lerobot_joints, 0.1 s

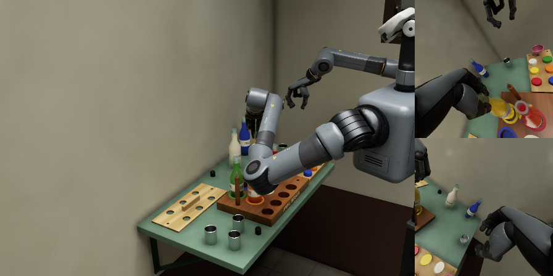R joints 57 68 -43 95 -108 66 -159, 614 -176 265, 0 0 -100, 96 29 -1, 32, tips 17 23 123, 26 71 124, 6 71 124, -13 40 66. L joints 38 42 -33 115 49 -79 20, 582 94 216, -1 1 -100, -81 58 1, 15, tips 16 -31 124, 25 -62 125, 6 -63 124, -14 -43 56. Torso joints 707. Base. Camera -596 1237 960, 73 -55 -41, -62 -78 -5
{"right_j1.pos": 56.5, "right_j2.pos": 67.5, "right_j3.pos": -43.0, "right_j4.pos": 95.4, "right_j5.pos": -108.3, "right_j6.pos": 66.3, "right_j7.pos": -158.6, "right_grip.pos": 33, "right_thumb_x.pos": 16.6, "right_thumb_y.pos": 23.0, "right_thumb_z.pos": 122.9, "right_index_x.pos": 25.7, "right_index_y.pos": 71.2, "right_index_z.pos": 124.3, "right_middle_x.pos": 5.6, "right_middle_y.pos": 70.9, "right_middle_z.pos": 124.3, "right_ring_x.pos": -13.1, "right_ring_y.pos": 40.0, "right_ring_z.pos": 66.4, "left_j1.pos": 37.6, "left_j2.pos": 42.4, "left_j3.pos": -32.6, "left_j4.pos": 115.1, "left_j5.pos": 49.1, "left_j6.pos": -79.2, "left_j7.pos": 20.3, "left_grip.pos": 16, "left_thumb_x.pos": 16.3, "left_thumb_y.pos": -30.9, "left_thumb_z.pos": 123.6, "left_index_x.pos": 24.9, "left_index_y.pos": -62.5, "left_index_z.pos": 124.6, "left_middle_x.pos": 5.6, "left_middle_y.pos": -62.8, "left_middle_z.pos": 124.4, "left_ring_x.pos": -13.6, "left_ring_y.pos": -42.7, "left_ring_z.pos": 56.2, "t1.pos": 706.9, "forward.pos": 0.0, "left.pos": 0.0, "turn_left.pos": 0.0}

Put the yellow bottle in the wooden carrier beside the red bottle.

{"right_j1.pos": 56.5, "right_j2.pos": 67.6, "right_j3.pos": -42.9, "right_j4.pos": 95.5, "right_j5.pos": -108.3, "right_j6.pos": 66.3, "right_j7.pos": -158.5, "right_grip.pos": 33, "right_thumb_x.pos": 16.6, "right_thumb_y.pos": 22.7, "right_thumb_z.pos": 122.9, "right_index_x.pos": 25.7, "right_index_y.pos": 71.5, "right_index_z.pos": 124.3, "right_middle_x.pos": 5.6, "right_middle_y.pos": 70.8, "right_middle_z.pos": 124.3, "right_ring_x.pos": -13.3, "right_ring_y.pos": 40.2, "right_ring_z.pos": 65.7, "left_j1.pos": 37.3, "left_j2.pos": 42.2, "left_j3.pos": -33.5, "left_j4.pos": 114.8, "left_j5.pos": 48.2, "left_j6.pos": -78.8, "left_j7.pos": 20.3, "left_grip.pos": 0, "left_thumb_x.pos": 19.3, "left_thumb_y.pos": -50.9, "left_thumb_z.pos": 116.6, "left_index_x.pos": 23.9, "left_index_y.pos": -50.5, "left_index_z.pos": 120.6, "left_middle_x.pos": 5.6, "left_middle_y.pos": -53.8, "left_middle_z.pos": 120.4, "left_ring_x.pos": -13.5, "left_ring_y.pos": -42.8, "left_ring_z.pos": 56.1, "t1.pos": 707.0, "forward.pos": 0.1, "left.pos": 0.0, "turn_left.pos": 0.0}
